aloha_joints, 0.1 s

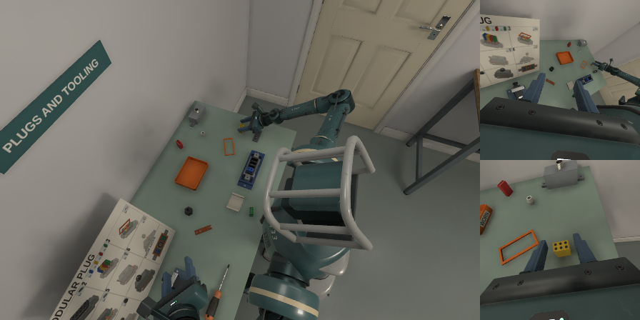R joints 71 104 -108 107 -25 0 -72, 406 -519 48, 80 7 -59, 9 -100 0, 50. L joints 44 80 11 129 -59 81 27, 323 238 417, 51 -64 -58, -59 -75 31, 55. Torso joints 383. Base. Camera 162 270 1096, 15 -48 -86, -95 -32 2
[0.774, 1.389, 0.193, 2.259, -1.028, 1.422, 0.478, 0.50, 1.244, 1.809, -1.889, 1.867, -0.435, 0.002, -1.258, 0.45, 0.383, 0.000, 0.000, 0.000]

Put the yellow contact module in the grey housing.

[0.774, 1.389, 0.192, 2.259, -1.028, 1.421, 0.478, 0.50, 1.248, 1.808, -1.895, 1.867, -0.435, 0.000, -1.258, 0.45, 0.383, 0.000, 0.000, 0.000]
